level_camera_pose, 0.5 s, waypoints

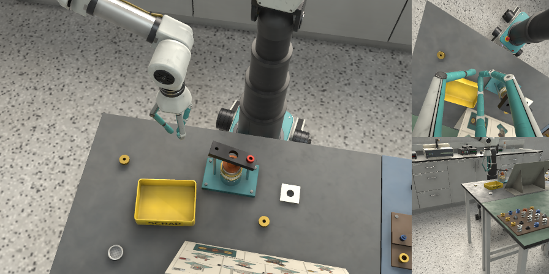R -84 1145 657, 1 100 0, 98 -1 -18, 7, tips 0 -19 200, 4 0 200, -6 4 200. Base. Camera 2065, -1 87 49, 100 1 0
R479786414501600500598499482007t500500500i500500500m500500500 B500500500

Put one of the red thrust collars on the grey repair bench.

R469817420500600500598500482000t500512500i499501500m503498499
